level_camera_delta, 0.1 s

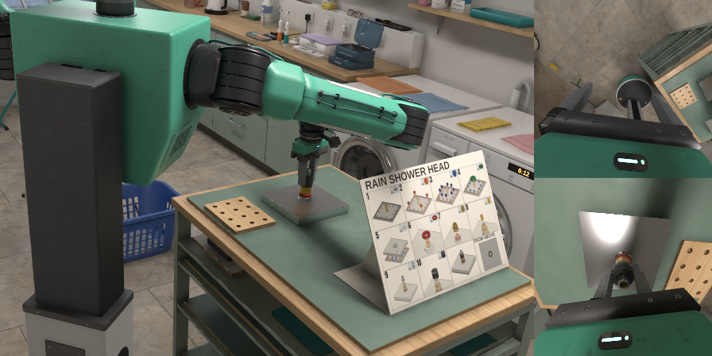R 166 737 1660, 0 100 0, -65 0 -76, 35. L -407 431 1857, 0 100 0, 96 0 -27, 110. Base. Camera 837, 3 41 91, 100 -7 0

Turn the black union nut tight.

R499500500500500500515 L500500500 B500500500
